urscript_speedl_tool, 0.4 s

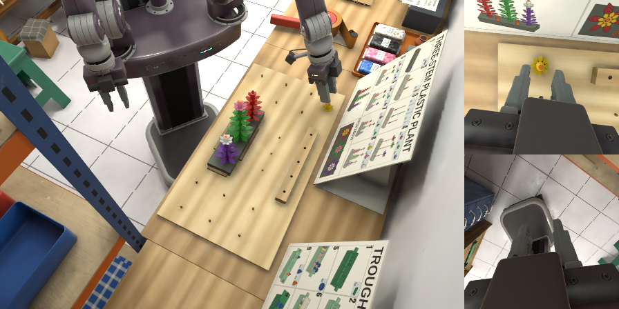R -315 739 589, 5 99 -14, -97 1 -26, 32. L 273 799 667, 32 93 -20, -54 0 -84, 32. Camera 873, -1 87 50, 100 1 0

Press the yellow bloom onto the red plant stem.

speedl(in_tool([0.000, 0.000, 0.000, 0.00, 0.00, 0.00]), a=5) # right
rq_move(169) # right
speedl(in_tool([-0.002, -0.001, 0.073, 0.00, 0.00, 0.00]), a=5) # left
rq_move(167) # left
